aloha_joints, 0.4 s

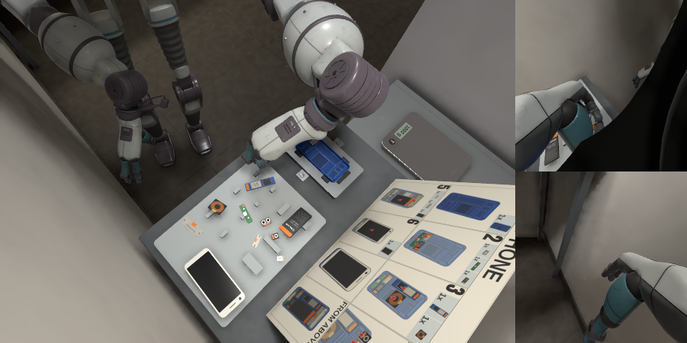R joints -11 12 -29 105 -37 -66 78, 337 -121 573, 0 1 -100, 82 -57 0, 119, tips 21 -14 152, 30 130 154, 6 130 154. L joints 31 21 -9 99 62 -100 -57, 589 184 876, -8 -1 -100, -14 99 0, 0, tips 24 -44 133, 27 -71 136, 9 -54 80. Torso joints 549. Base. Camera 832 25 1482, -33 19 -93, 38 92 5
[0.533, 0.374, -0.162, 1.722, 1.078, -1.748, -0.989, 0.00, 0.024, -0.044, 0.133, 0.027, -0.071, 0.136, 0.009, -0.054, 0.080, -0.201, 0.217, -0.506, 1.828, -0.654, -1.161, 1.354, 1.00, 0.021, -0.014, 0.152, 0.030, 0.130, 0.154, 0.006, 0.130, 0.154, 0.549, 0.000, 0.000, 0.000]

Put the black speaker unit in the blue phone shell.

[0.748, 0.598, -0.507, 1.536, 1.428, -1.783, -1.370, 0.00, 0.025, -0.051, 0.130, 0.028, -0.064, 0.132, 0.009, -0.056, 0.078, -0.200, 0.217, -0.506, 1.828, -0.653, -1.161, 1.354, 1.00, 0.021, -0.014, 0.152, 0.030, 0.130, 0.154, 0.006, 0.130, 0.155, 0.549, 0.000, 0.000, 0.001]
